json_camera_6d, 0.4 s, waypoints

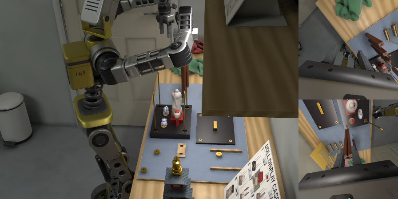R 177 -223 1868, 8 76 65, -99 -2 14, 19. L 92 -372 2210, 6 84 54, 57 42 -71, 57. Base. Camera 1186, -6 -84 -54
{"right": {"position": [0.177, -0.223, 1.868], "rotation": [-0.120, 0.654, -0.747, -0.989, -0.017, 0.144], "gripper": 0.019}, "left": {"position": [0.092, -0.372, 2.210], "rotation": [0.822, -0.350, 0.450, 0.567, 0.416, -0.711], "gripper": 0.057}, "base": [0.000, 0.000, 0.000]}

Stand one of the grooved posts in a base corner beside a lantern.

{"right": {"position": [0.181, -0.156, 1.912], "rotation": [-0.120, 0.654, -0.747, -0.990, -0.018, 0.143], "gripper": 0.001}, "left": {"position": [0.092, -0.372, 2.210], "rotation": [0.822, -0.350, 0.450, 0.567, 0.416, -0.711], "gripper": 0.057}, "base": [0.000, 0.000, 0.000]}
